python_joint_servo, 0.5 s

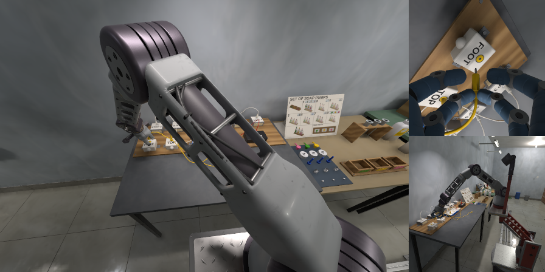R joints -43 54 85 137 -23 -144, 809 455 140, 47 7 -88, 62 69 39, 22, tips 18 -19 131, 18 19 130, -18 7 144, -18 -10 144. Torso joints 517. Base. Head -6 45. Camera 231 182 692, 71 -7 -70, -10 -100 0
arm.servo_j([-0.748, 0.934, 1.488, 2.388, -0.400, -2.515])
arm.gripper.move(0.022)
arm.move_thumb(0.018, -0.019, 0.131)
arm.move_index(0.018, 0.019, 0.130)
arm.move_middle(-0.018, 0.007, 0.144)
arm.move_ring(-0.018, -0.010, 0.144)
torso.move(0.517)
base.move(0.000, 0.000, 0.000)
head.move(-0.100, 0.780)

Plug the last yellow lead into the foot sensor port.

arm.servo_j([-0.818, 1.185, 0.960, 2.478, -0.950, -2.822])
arm.move_index(0.018, 0.020, 0.131)
arm.move_middle(-0.018, -0.009, 0.136)
arm.move_ring(-0.018, 0.007, 0.136)
head.move(-0.101, 0.780)
